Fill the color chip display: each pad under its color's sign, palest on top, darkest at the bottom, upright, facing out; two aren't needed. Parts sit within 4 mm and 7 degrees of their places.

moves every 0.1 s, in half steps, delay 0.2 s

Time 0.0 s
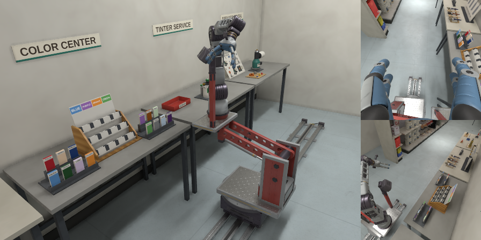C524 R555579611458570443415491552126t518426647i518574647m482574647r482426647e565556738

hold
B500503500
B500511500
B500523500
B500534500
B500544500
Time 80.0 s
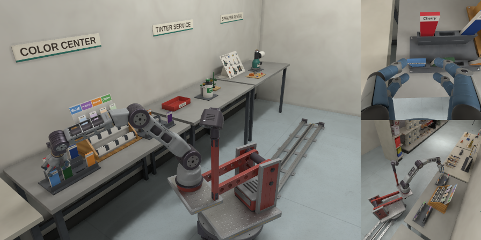C524 R330693536456583534562500579054t519465647i518535647m482535647r482465646e442631556

hold
hold
R500500500
hold
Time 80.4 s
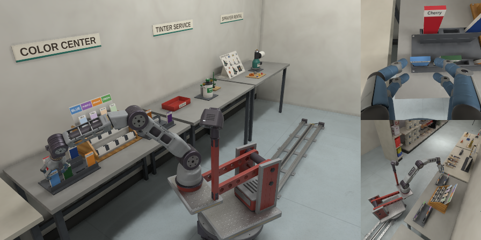C524 R329695535456583534561500579054t519465647i518535647m482535647r482465646e441632556

hold
R496510501
R492518501500498500500
R490526504
R491524508
R493522505
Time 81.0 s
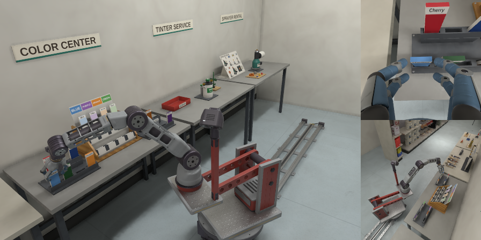C524 R328698536456583534561500579054t519465647i518535647m482535647r482465646e440633556

R496514503
R498508500
hold
hold
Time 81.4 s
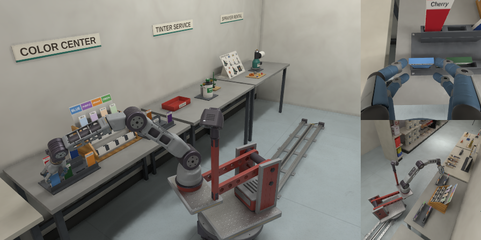C524 R327701537456583534561500579054t519465647i518535647m482535647r482465646e439633556

hold
hold
Rt500504500i500496500m500496500r500503500
Rt500507500i500493500m500493500r500507500
R500500500498500500500t500510500i500490500m500490500r500510500
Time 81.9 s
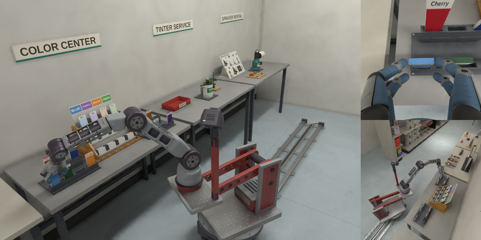C524 R327701537456583534561500579053t519466647i518535647m482534647r482466646e439634556

Rt500504500i500499500m500489500r500511500
Rt500499500m500489500r500511501
R500500500500500498500t500513496i500480494m500485495r500514495
Rt500526490i500462485m500472486r500528486
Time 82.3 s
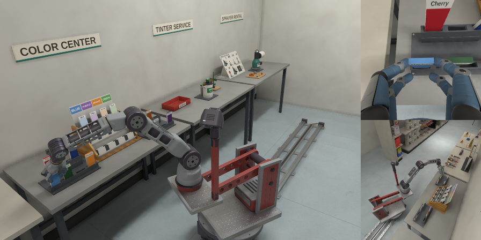C524 R327701537456583533561501579047t519470647i518533647m482524647r482476646e439633556

R500496500t500535485i500452477m500465478r500535478
R500480500m500475485r500524485
R498462502t500536485i500451476m500479488r500521489
R491446518
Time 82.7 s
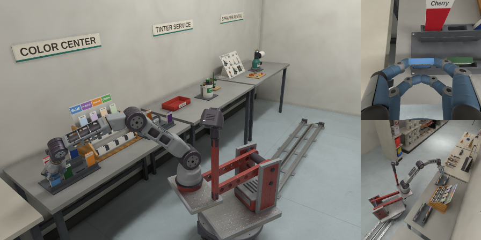C524 R327700537456584533561500579043t519472646i518531646m482505639r482495639e439633556

R486440537
R492442562498500498500
R504448583497500496500
R518456594497502496500
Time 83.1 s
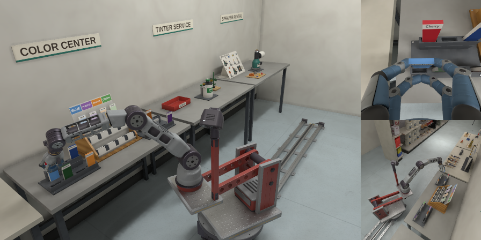C524 R325688544457584532561500579043t519472646i518531646m482505640r482495640e440631560

R528466595497502494500
R535468595495500493500
R537470595495500493500
R539472595494500491500
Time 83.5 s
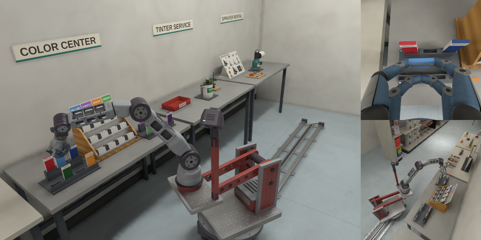C524 R331680564460587530561501579043t519472646i518531646m482505640r482495640e447624571

R538474593494500491500
R539472595494500491500
R539470595494500491500
R537472595494500491500
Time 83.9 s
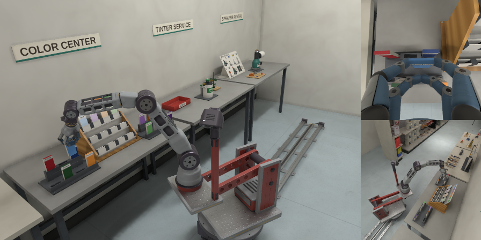C524 R339674585465590526561500579043t519472646i518531646m482505640r482495640e454618580

R537472595494502491500
R539472595494502491500
R537474595495500493500
R529480597495500495500
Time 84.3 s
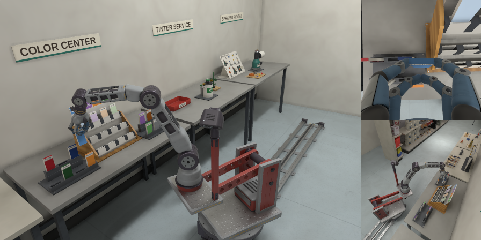C524 R346669603471593523561500579043t519472646i518531646m482505640r482495640e458616586

R519490598497500494500
R503506587
R486518571500500498500
R478522546
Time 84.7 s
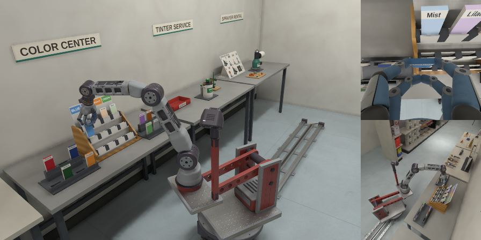C524 R351666625475595519561500579043t519472646i518531646m482505640r482495640e460616595

R480520528
R488512512
R493506507
hold
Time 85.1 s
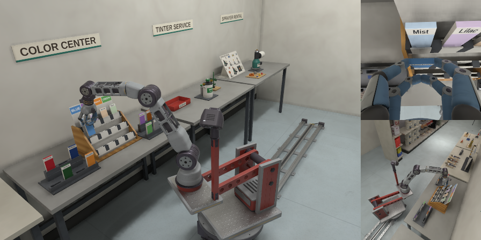C524 R347670632475595519561500579043t519472646i518531646m482505640r482495640e455618598

R500500500
hold
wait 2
R502506498
R503512495498498500500
